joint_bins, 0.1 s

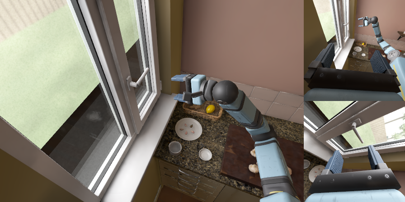R joints 28 73 22 119 -118 79 -47, 491 -577 1610, 94 -11 -31, 26 -33 91, 66. L joints 82 24 -25 124 -96 66 19, 394 66 1716, 26 -96 -7, -96 -25 -11, 94. Torso joints 525. Camera 329 -121 2085, 35 -57 -75, -89 -44 -9

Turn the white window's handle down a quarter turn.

125 124 124 121 120 113 115 171 128 128 128 128 128 128 128 255 128
